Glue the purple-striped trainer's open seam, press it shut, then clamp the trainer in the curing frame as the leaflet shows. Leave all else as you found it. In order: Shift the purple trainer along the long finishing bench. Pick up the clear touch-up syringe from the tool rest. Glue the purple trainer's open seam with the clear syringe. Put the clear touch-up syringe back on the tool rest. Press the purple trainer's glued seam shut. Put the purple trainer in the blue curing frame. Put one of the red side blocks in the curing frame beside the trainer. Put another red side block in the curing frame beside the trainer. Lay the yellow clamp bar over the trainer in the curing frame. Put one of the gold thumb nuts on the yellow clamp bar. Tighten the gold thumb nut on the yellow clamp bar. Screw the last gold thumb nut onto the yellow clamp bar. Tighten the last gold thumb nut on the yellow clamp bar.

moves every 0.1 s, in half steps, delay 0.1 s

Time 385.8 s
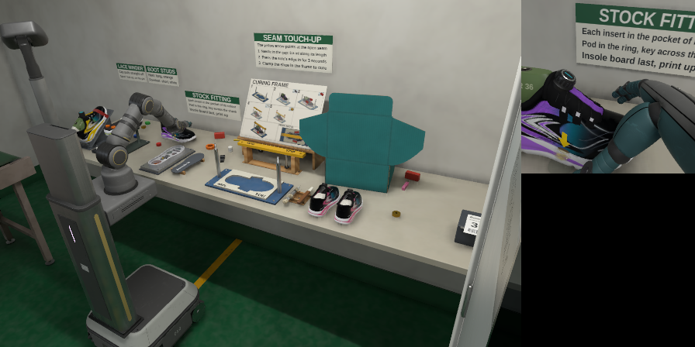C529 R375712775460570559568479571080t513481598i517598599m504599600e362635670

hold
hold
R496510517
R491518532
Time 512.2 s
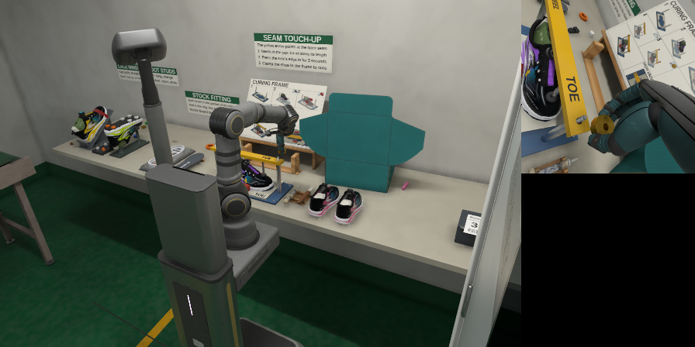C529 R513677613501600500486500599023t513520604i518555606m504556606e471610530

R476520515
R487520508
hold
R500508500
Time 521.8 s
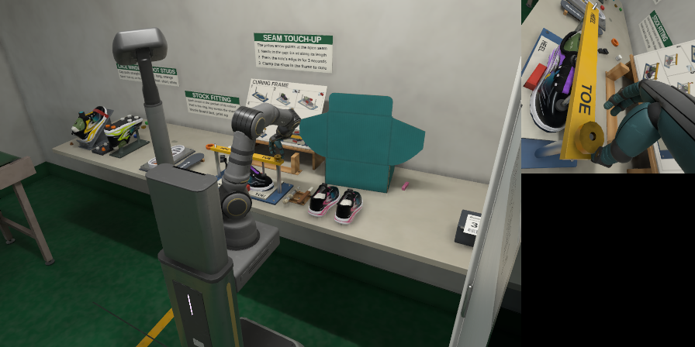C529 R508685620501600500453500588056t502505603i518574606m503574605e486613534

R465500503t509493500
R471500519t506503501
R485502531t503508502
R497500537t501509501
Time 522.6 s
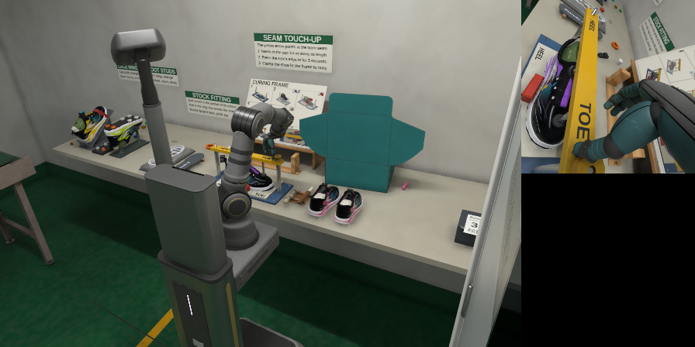C529 R502685625501600500454501589058t522503604i518574606m503574605e486613536

R543504483t486501499
R534504467t486492500
R518506459t485484500
R500506457t490476501
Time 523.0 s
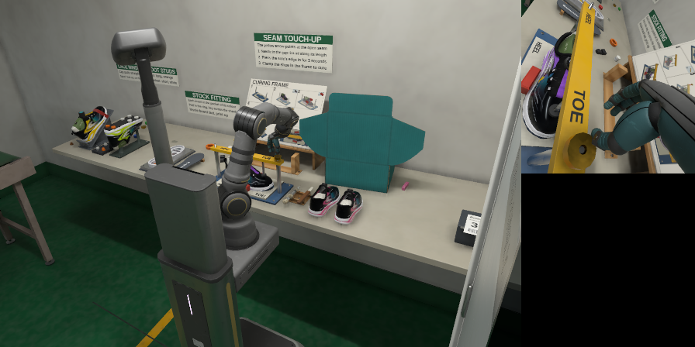C529 R507684624501600500454501589034t511527602i518574606m503574605e488614536

R480506465t496471501
R466504480t503476500
R461500501t507486500
R469500518t510493500
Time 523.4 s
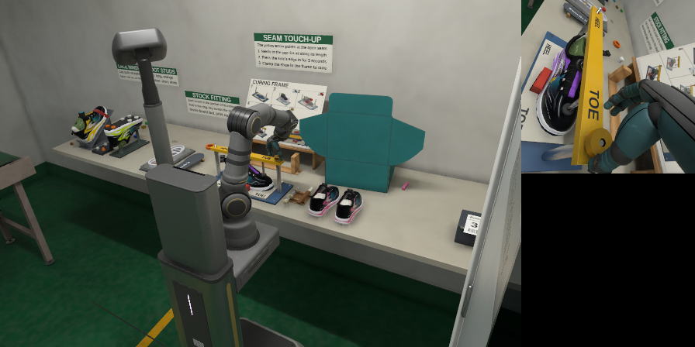C529 R505685619501600500453500588063t502498602i518574606m503574605e483612533

R482500531t511499501
R497500537t509504501
R513500535t505508501
R527500528t501510501
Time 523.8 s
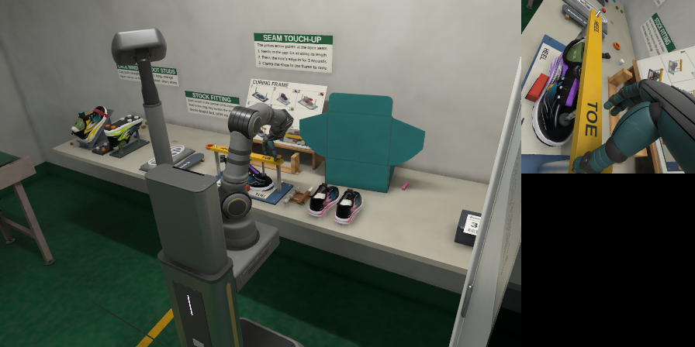C529 R501685623501600500453501588068t517493603i518574606m503574605e484612534

R538500515t496511501
R545502501t492510501
R543502485t488508501
R535502473t481504501
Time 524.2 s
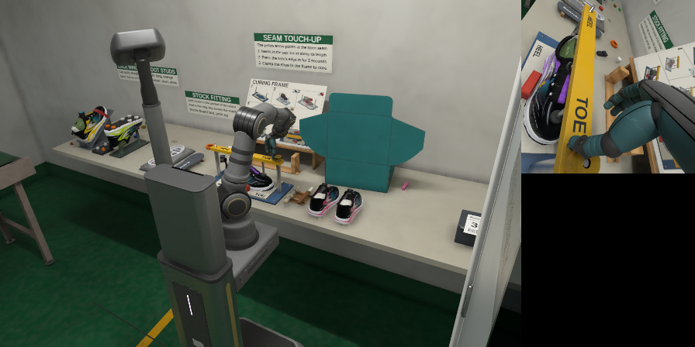C529 R504685625501600500454501589054t531507603i518574606m503574605e488614536

R523504465t477498501
R509504465t475491501
R496506473t473485501
R486506486t473483500
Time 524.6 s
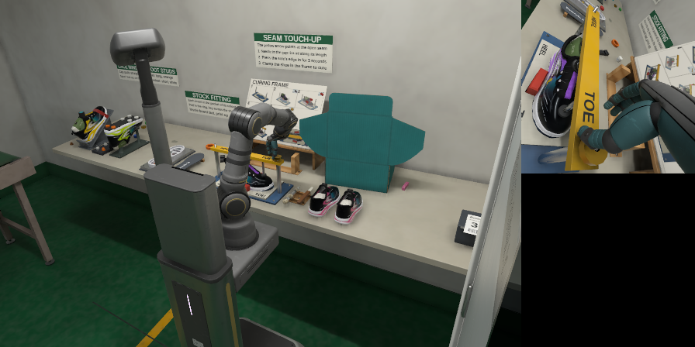C529 R505685620501600500454501589045t526516603i518574606m503574605e485612534

R477502506t475488497
R474500521t482496497
R486500532
R498500539t492505499
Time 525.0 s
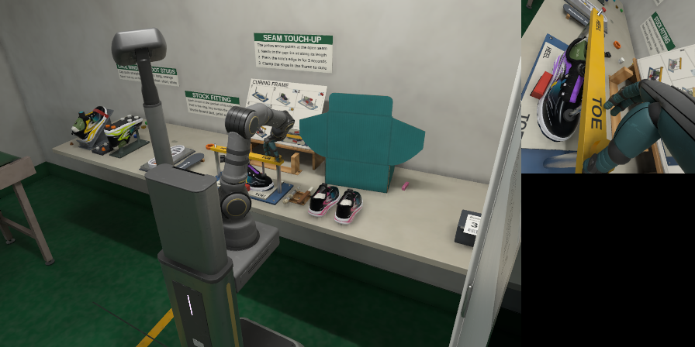C529 R502685620501600500454501589066t505495603i518574606m503574605e482612533

R514498540t494510500
R526498537t493515500
R539500524t488519499
R548502508
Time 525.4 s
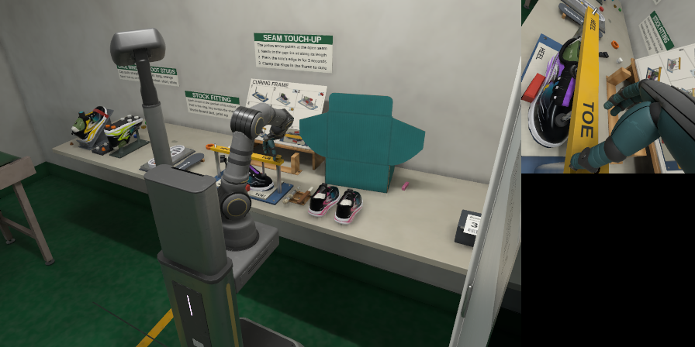C529 R502685624501600500455500589068t519493603i518574606m503574605e486613535

R544502491t477516498
R537502481t472515498
R522502474t469514498
R509502475t469513497
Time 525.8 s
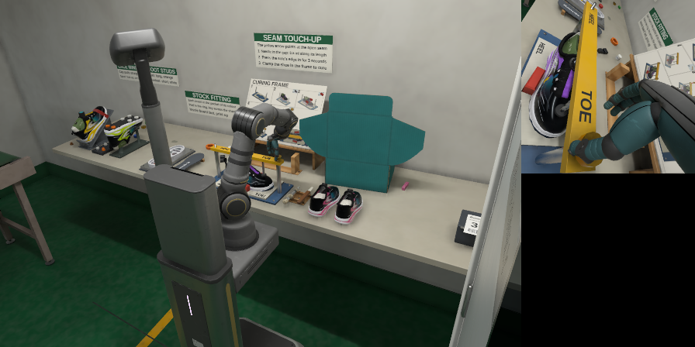C529 R506685622501600499455501589060t525501604i518574606m503574605e487613535

R496502485t475514496
Rt492510498
Rt498505500
Rt503503501
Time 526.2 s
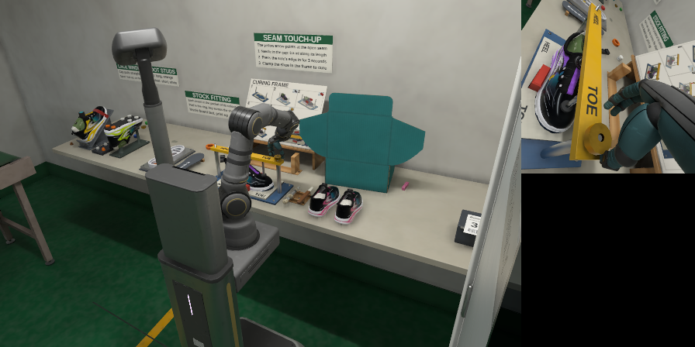C529 R507686619501600500454500589049t493512600i518574606m503574605e484612534

Rt506501502
Rt509499503
R493498500t512498503
R479498498t514498503
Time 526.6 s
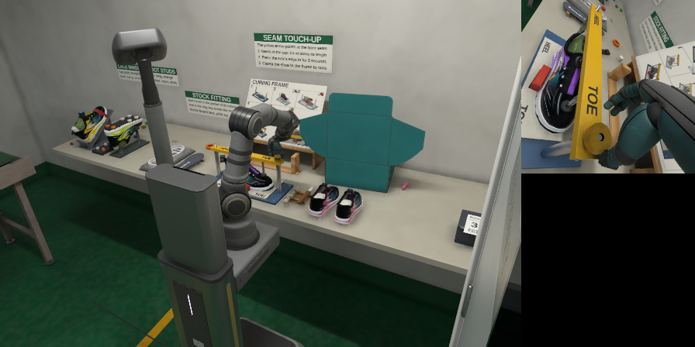C529 R507685619501600500453500588050t495511602i518574606m503574605e484612534

R469498503t515499503
R462498513t516502503
R470500528t518506502
R485500538t515510501
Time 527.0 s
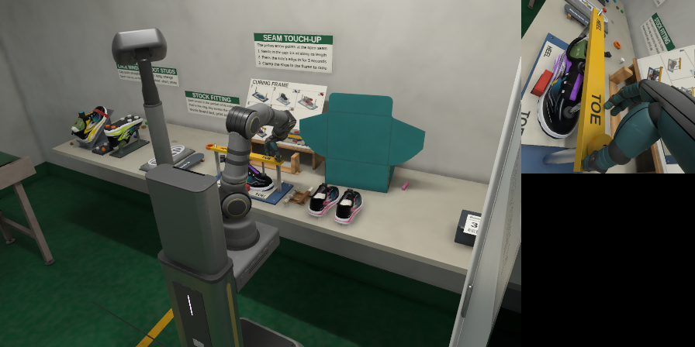C529 R503685620501600500453501588062t510499604i518574606m503574605e482612533

R503500538t508511500
R521500530t501505500
R531500518t495499500
R540500505t491497500
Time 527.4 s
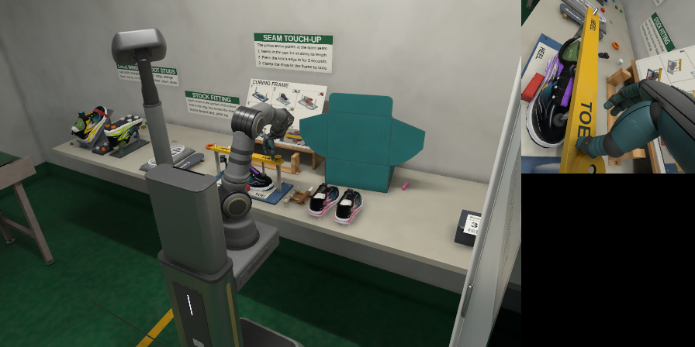C529 R502685625501600500453501588051t523510604i518574606m503574605e486613536

R541502489t489494500
R538502472t487490500
R528504461t485484500
R513506456t485476500
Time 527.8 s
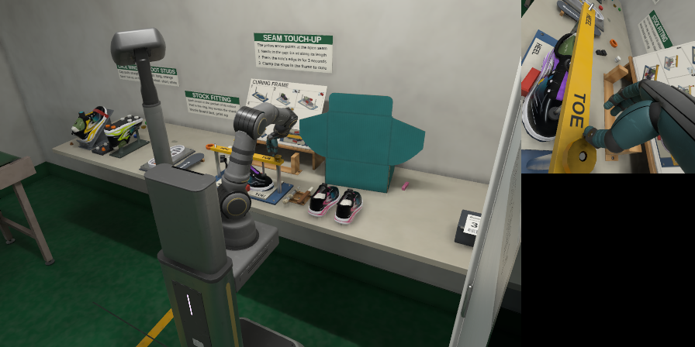C529 R506685625501600500454500589038t522523603i518574606m503574605e489614536

R499506458t484467500
R486506467t487458500
R480508480t491451499
R480510494t494446496
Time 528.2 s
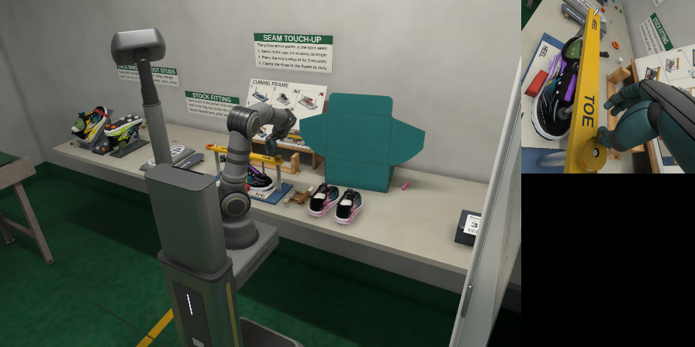C529 R504684621501600500453500588029t509532601i518574606m503574605e484612534

R492512512t496448493
R505510529
R507502536t500495498e543512514
R518500531t505517505
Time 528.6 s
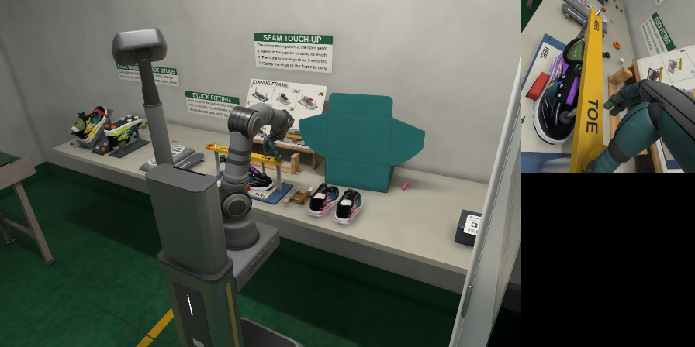C529 R502685623501600500454501589080t506479598i518574606m503574605e484612534

R531498518t505525507
R535500509t501528506
R531502501t495529503
R524504489t492532501
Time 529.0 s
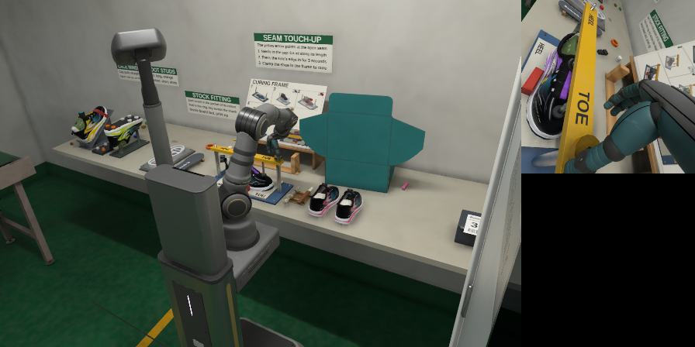C529 R506685624501600500454501589075t521486602i518574606m503574605e489614535

R509504482t490530499
R489504473t495524498
R474502473t501516498
R463500480t505511499
